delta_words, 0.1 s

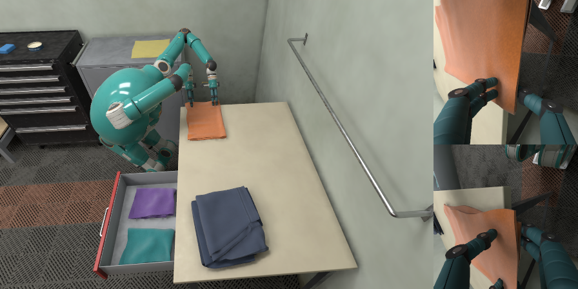R -165 995 1257, 13 79 -60, -7 61 79, 24, tips 0 -23 146, 12 18 147, -12 18 146. L -17 994 1272, 9 78 -62, -6 62 78, 22, tips 0 18 145, 12 -21 147, -12 -20 147. Base. Camera 1802, 0 74 67, 100 0 0

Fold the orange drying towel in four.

R right 1 up 3 near 2 close 10t500506500i500495500m500495500 L up 3 near 2 tipaway 0 close 9t500496500i500506500m500505500 B500500500
